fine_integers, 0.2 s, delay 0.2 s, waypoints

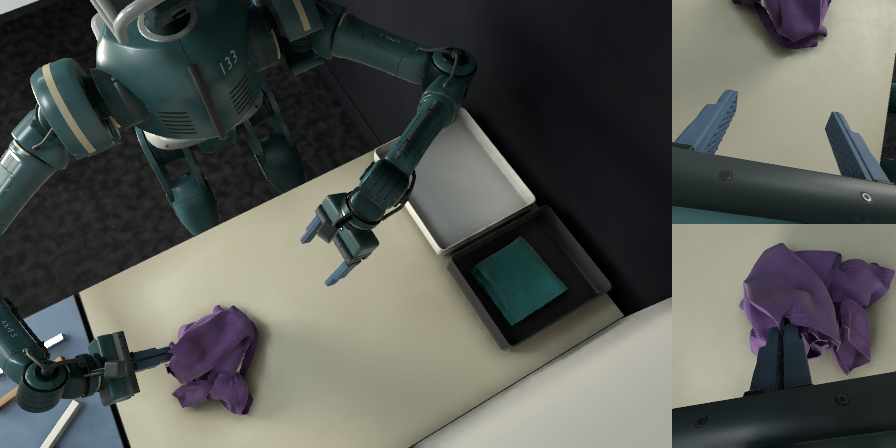R 459 -281 875, 1 70 -71, 99 -10 -9, 3. L 465 53 979, 0 -58 -82, -100 -2 1, 82. Base. Camera 747 -44 1807, -36 17 -92, 47 88 -2
45920,-28149,87470,-18632,-16282,-6748,268,46549,5253,97872,18930,-18405,5894,8151,0,0,0

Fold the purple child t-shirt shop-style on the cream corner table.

46043,-26352,94462,-18611,-16260,-6750,0,46618,5238,97932,19059,-18470,5803,8151,6,6,1
